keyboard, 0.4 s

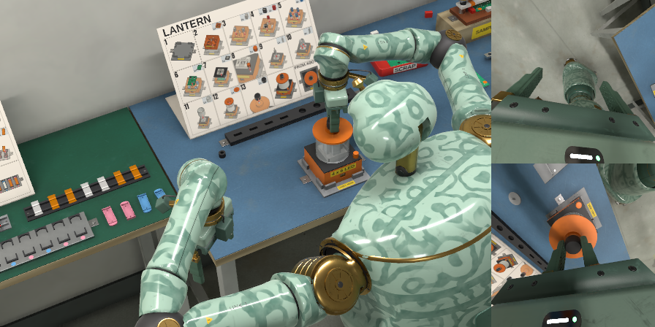R 115 1312 1440, 0 100 0, 9 0 -100, 29. L -151 1254 1009, 0 100 0, 46 0 89, 110. Base. Camera 1471, -5 71 71, 100 7 0

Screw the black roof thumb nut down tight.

R> r1 s1 q6 z15
